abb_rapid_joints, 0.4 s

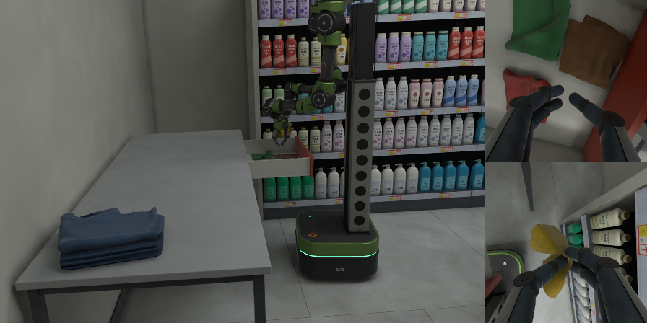R joints 42 -23 113 20 -97 38, 303 -387 833, 25 -34 -90, 8 -92 37, 0, tips 0 -5 144, 12 8 146, -12 8 146. L joints -34 -1 86 31 -107 52, 334 -11 790, 6 -3 -100, -96 -29 -5, 8, tips 0 13 146, 12 -12 147, -12 -12 147. Torso joints 718. Base. Camera 355 2466 1452, 8 -95 -30, -100 -7 -4
T_ROB_R: MoveAbsJ [41.8,-23.0,113.0,20.1,-96.5,37.9], vmax, fine, tool0;
T_ROB_R: g_MoveTo 0.0;
T_ROB_R: Set_thumb [0.0,-5.0,144.4];
T_ROB_R: Set_index [11.5,7.6,146.3];
T_ROB_R: Set_middle [-11.5,8.2,145.8];
T_ROB_L: MoveAbsJ [-33.5,-0.9,85.8,30.7,-106.7,52.4], vmax, fine, tool0;
T_ROB_L: g_MoveTo 7.8;
T_ROB_L: Set_thumb [0.0,12.8,145.7];
T_ROB_L: Set_index [11.5,-12.0,146.6];
T_ROB_L: Set_middle [-11.5,-12.3,146.9];
Set_torso [717.6];
Set_base [0.0,0.0,0.0];

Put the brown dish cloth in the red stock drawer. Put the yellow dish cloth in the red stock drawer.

T_ROB_R: Set_thumb [0.0,21.6,127.0];
T_ROB_R: Set_index [11.5,-14.1,134.9];
T_ROB_R: Set_middle [-11.5,-12.8,135.5];
T_ROB_L: MoveAbsJ [-32.6,-2.7,89.8,30.6,-108.8,53.5], vmax, fine, tool0;
T_ROB_L: g_MoveTo 7.7;
T_ROB_L: Set_thumb [0.0,12.9,145.0];
T_ROB_L: Set_index [11.5,-12.3,146.6];
T_ROB_L: Set_middle [-11.5,-12.6,147.0];
Set_base [0.2,0.0,0.0];
